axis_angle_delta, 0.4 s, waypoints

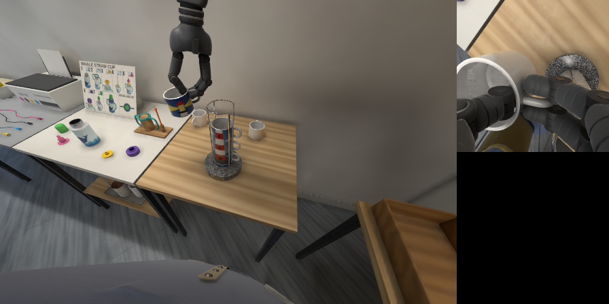R 543 314 1105, -12 13 -98, 68 -71 -17, 0, tips 0 -18 177, 15 0 169, -15 0 168. Camera 131 28 1330, 65 25 -72, 35 -94 0

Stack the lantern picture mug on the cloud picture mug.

position: 0.2 -7.8 6.4; rotation: -0.01 0.01 -1.00 23.3; thumb: 0.0 1.6 -0.6; index: 0.0 -1.2 -0.8; middle: 0.0 -1.2 -0.7
